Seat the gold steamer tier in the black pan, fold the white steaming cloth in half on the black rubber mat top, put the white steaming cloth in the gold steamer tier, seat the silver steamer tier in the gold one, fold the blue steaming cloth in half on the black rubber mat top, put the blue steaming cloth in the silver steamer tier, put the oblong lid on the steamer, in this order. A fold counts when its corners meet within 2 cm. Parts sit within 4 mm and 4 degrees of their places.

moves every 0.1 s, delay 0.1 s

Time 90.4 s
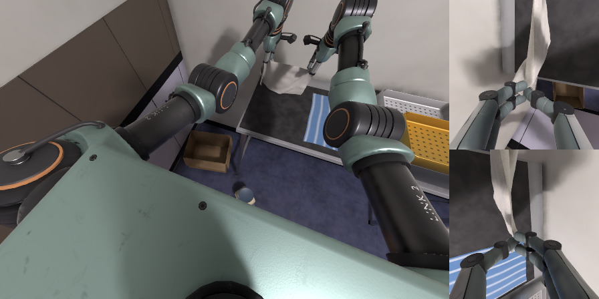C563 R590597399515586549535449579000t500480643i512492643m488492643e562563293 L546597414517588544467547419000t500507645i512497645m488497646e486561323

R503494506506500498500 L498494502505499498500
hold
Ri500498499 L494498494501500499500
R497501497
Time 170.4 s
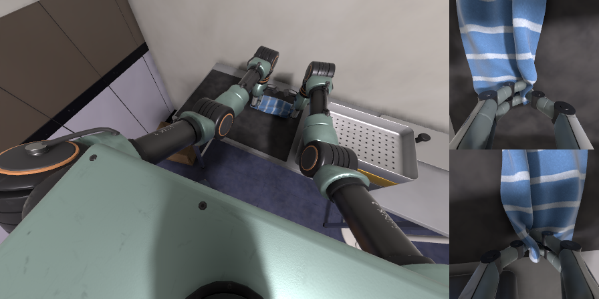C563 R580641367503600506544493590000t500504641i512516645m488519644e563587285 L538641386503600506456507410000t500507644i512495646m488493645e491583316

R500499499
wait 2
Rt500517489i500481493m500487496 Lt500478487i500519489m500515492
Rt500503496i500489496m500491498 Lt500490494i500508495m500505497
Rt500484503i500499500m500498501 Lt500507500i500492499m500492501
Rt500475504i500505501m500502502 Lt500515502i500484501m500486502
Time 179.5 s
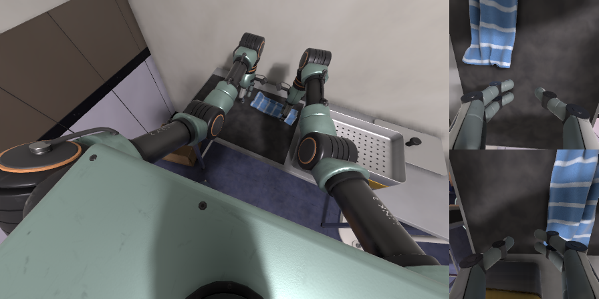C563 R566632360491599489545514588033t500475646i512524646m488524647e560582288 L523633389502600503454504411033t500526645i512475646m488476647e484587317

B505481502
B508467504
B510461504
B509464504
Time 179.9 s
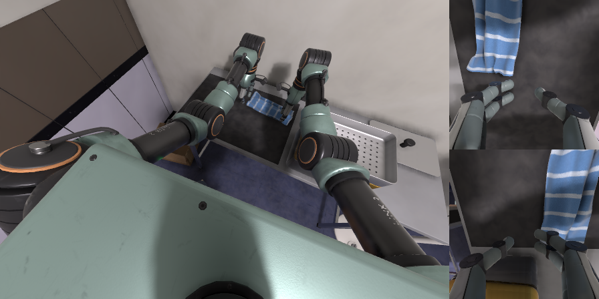C563 R566633360491599489545514588033t500475646i512524646m488524647e561581288 L524633389502600503454504411033t500526645i512475646m488476647e485587317

B506476502
B505491501
B511500501
R493498500 B523501503
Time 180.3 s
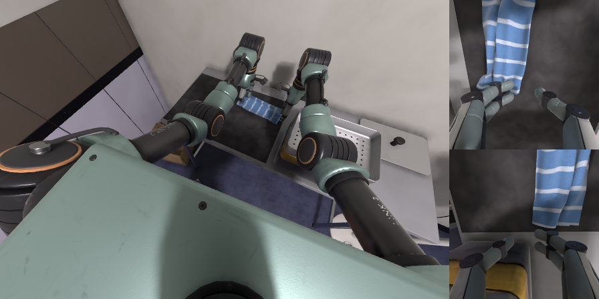C563 R565632361491599490545513588033t500475646i512524646m488524647e559582289 L523632389502600504454504411033t500526645i512475646m488476647e484587319

B535499503
B544497503
B546496504
B543496504
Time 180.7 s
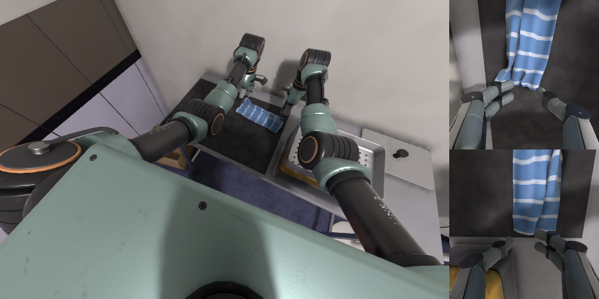C563 R566633361491599489545514588033t500475646i512524646m488524647e559581288 L524633389502600503454504411033t500526645i512475646m488476647e484586317

B532498503
B520499502
hold
hold
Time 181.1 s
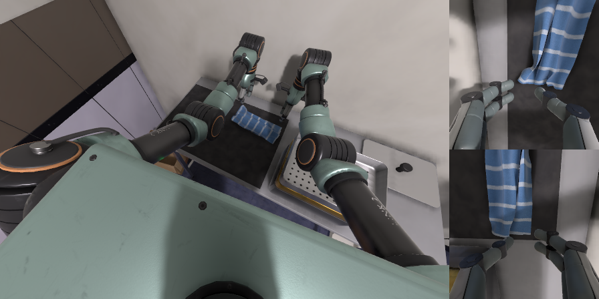C564 R565633359491599489545514588033t500475646i512524646m488524647e559582286 L523633388502600503454504411033t500526645i512475646m488476647e484588316

hold
hold
hold
hold
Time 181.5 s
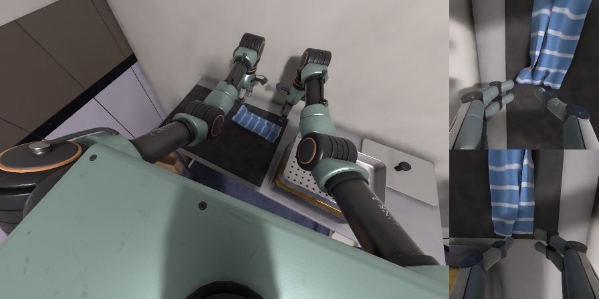C563 R566633361491599489545514588033t500475646i512524646m488524647e560581288 L524633389502600503454504411033t500526645i512475646m488476647e485587318

hold
hold
hold
hold
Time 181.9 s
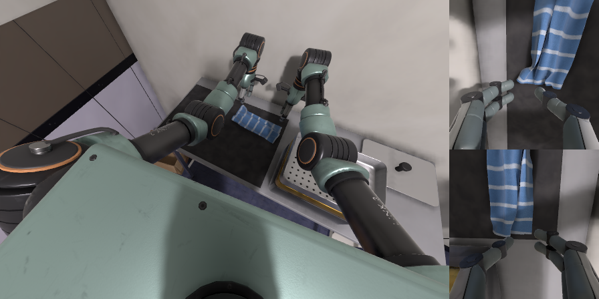C563 R566632360491599489545514588033t500475646i512524646m488524647e560582288 L524633389502600503454504411033t500526645i512475646m488476647e485587317

R508514508506500498500t500498500i500502500m500502500 Lt500499500m500501500
R515529516511501496500 Lt500496499i500503499m500503499
R512534511509501496500 Lt500498500i500502500m500501500
R505531504506500498500 Lt500497499i500503499m500503499
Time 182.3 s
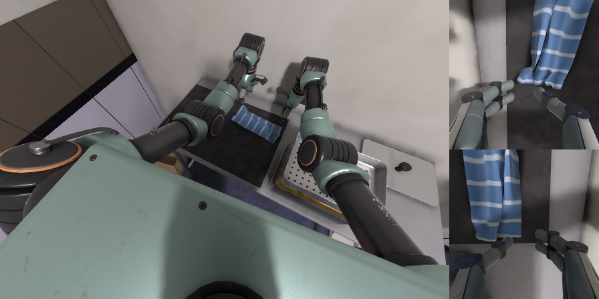C563 R570643365495600500547503588036t500473646i512526646m488526647e561584286 L524633389502600503454504411030t500524645i512477646m488477646e484587317

R501523499503500499500 Lt500501501i500499501m500499501
R500514498502500499500 Li500500501
R500507500502500499500 Li500499501m500499501
R501503501503500499500
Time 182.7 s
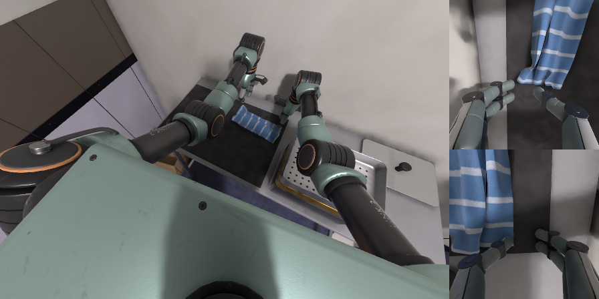C563 R571650366496600503546499589037t500472646i512526647m488526647e561586285 L524633389502600503454504411031t500524646i512477647m488476647e485587317

R503500505504501498500
R505499509505501497500
R507499512507500496500
R508499513508500496500t500504499
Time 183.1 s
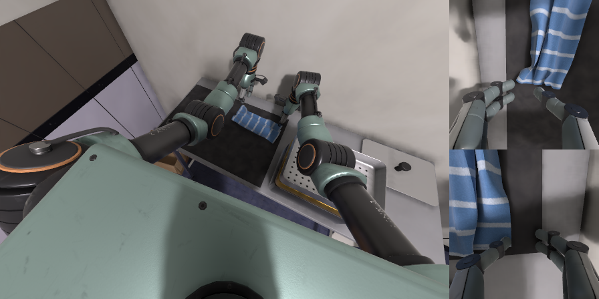C563 R573650370500600510547491588040t500469646i512526647m488526647e561586286 L524633389502600503454504411031t500525646i512477647m488477647e485587318

R508500513508500496500
R508500511507501496500t500505499
R506500508505501497500t500505499
R503499505503500498500t500505500
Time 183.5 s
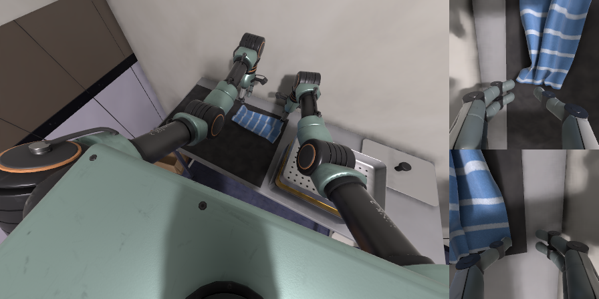C563 R575649376505598519547481586038t500472645i512526647m488526647e561586286 L524633389502600503454504411031t500525646i512477647m488477647e485587318

R501498501
R499495497500500500500 L500500499
R496496491497500502500t500501500 L500504500
R493499485494500504500t500498500 L500510501
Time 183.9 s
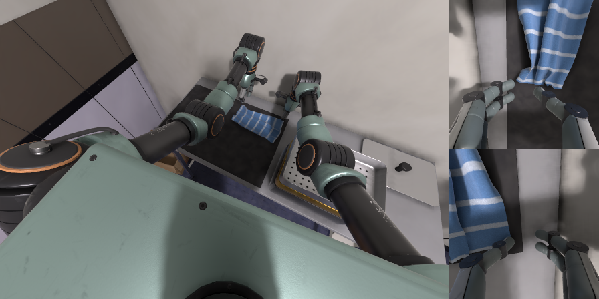C563 R575648374504598517547483587034t500476645i512526647m488526647e561586285 L524634389502600503454504411031t500525646i512477647m488477647e484587318

R491502482492500504500t500497500 L501519504
R491502482492499504500 L502526506
R492502485493499504500 L501526505
R494501487494500503500 L500522502
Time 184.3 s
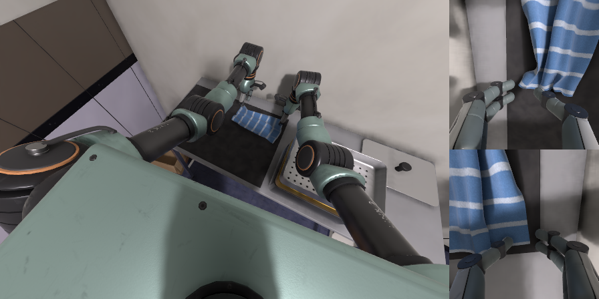C563 R571650368498600506547496588037t500473645i512526647m488526647e561587285 L524644392502600503454503411031t500525646i512477647m488477647e484583320

R496500490496500502500 L500517500
R497501492 L499512497
L498506497
R499501497 L499503497
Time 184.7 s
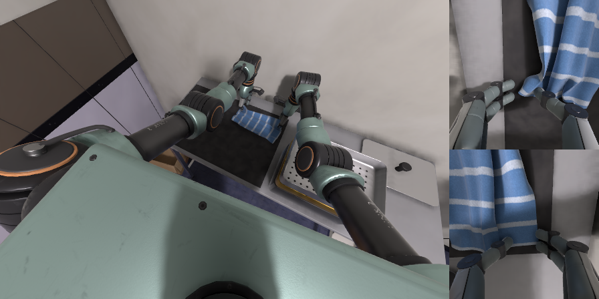C563 R570650365496600503547499588037t500473645i512526647m488527647e560588284 L524651392502600503454504411031t500524646i512477647m488477647e484582321

R499501498
hold
Rt500499501m500498500 L499501498
Rt500498501
hold
R499499498m500498500
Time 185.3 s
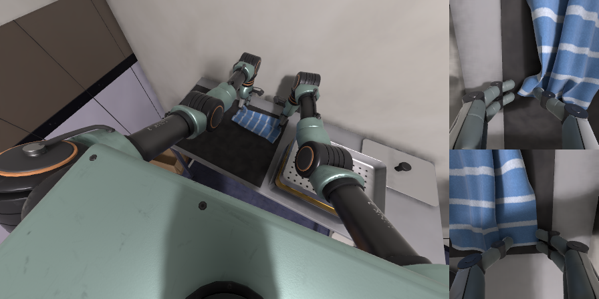C563 R570651365497600503547499588037t500473645i512526647m488527647e560587285 L524651392502600503454504411030t500524646i512477647m488477647e484582321

R498498497
R495498497m500498500
R494499497m500499500
R496500498499500500500m500501500 Lt500501500
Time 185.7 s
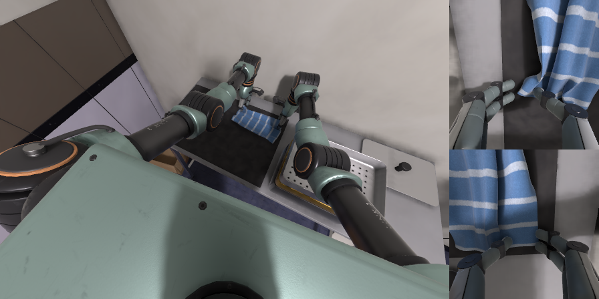C563 R568650365496600502547500588037t500472646i512526647m488525647e559589284 L524651392502600503454504411030t500524646i512477647m488477647e484582321

R498502498t500500499
hold
hold
hold
hold
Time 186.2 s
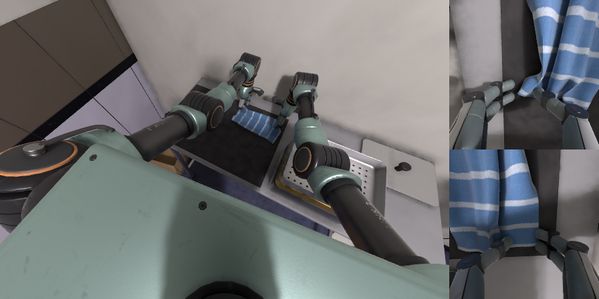C563 R568651365496600502547500588037t500472645i512526647m488526646e559588285 L524651392502600503454504411030t500524645i512477647m488477647e484582321

Rt500504500i500495500m500496500 Lt500496501i500506500m500506500
R499502499501500500500 L499501498
Lt500495500m500506500
R499502499501500500500t500504500i500495500m500496500 L499502498t500494500i500506500m500506500
R500503499i500495500m500496500 Lt500494500i500506500m500506500
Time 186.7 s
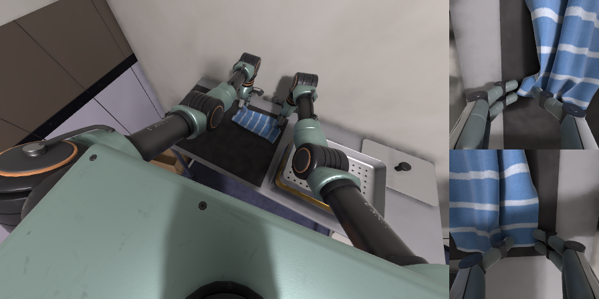C563 R568651365497600503547499588031t500475645i512522647m488524646e559589284 L524651392502600503454504411022t500521646i512483647m488483647e484582321

Ri500495500m500495500 Lt500499500i500506500m500506500
R501503500t500501500i500495500m500495500 Li500506499m500506499
Rt500499500i500495500 Lt500500499i500506500m500506500
Ri500495500m500495500 Li500505500m500506500
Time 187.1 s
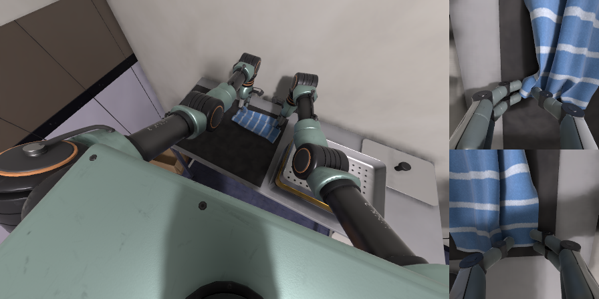C563 R568651365497600503547499589027t500474645i512516647m488521647e559589285 L524651392502600503454504411014t500521646i512490647m488490647e484582322

R500503500i500495500m500495500 L499502499i500505500m500505500
Rt500500501i500495500m500495500 Li500506500m500506500
Ri500495500m500494500 Li500506500m500506500
R500504499i500495500 L499502498i500506500m500506500
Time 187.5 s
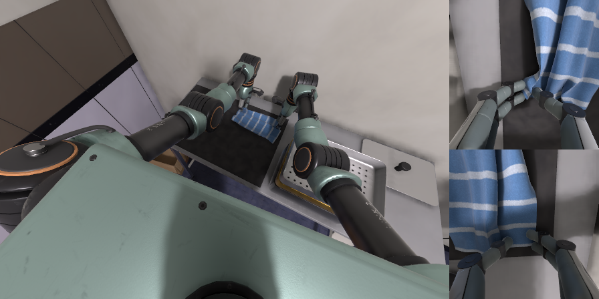C563 R569650366497600503547499588025t500473646i512510647m488519647e559588285 L524651392502600503454504411008t500521646i512496647m488496647e484582321

Ri500495500m500494500 Lt500494498i500504498m500505498
Rt500501499i500495500m500493499 Lt500483494i500511494m500512494
R500504499i500495500m500493499 Lt500473488i500518489m500518489
Ri500495500m500498499 Lt500474487i500518489m500518489
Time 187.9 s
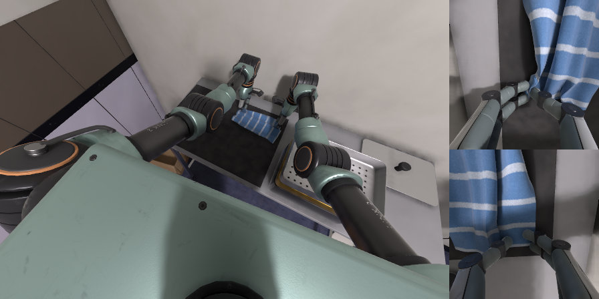C563 R569650366497600503547498589021t500472646i512505647m488516647e560587285 L524651392502600503454504411000t500516644i512500645m488502645e484583321

Rt500506498i500497498m500495498
R499504498t500517495i500490494m500487495 Lt500475487
R500503498t500527490i500484490m500479491
R499500497499500501500t500525489i500483490m500477490 L499499498501500499500i500519489
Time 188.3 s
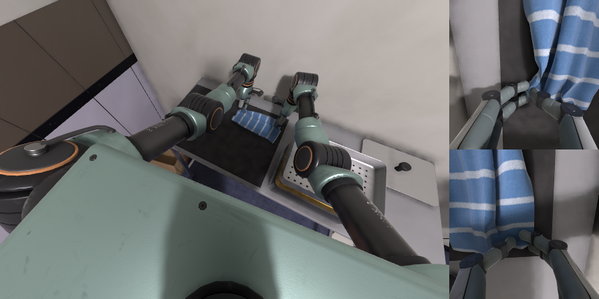C563 R569651366497600503547499588000t500487641i512496642m488507644e560587285 L524651392502600503454504411000t500516644i512500645m488502645e484583321

R500495498498500501500t500517492i500486493m500483493 L499495497502501499500
R500488499498500501500 L499489496
R500482499497500501500t500513494i500489495 L499483495502500499500
R500478499497500500500t500514494i500489494m500487494 L498478495
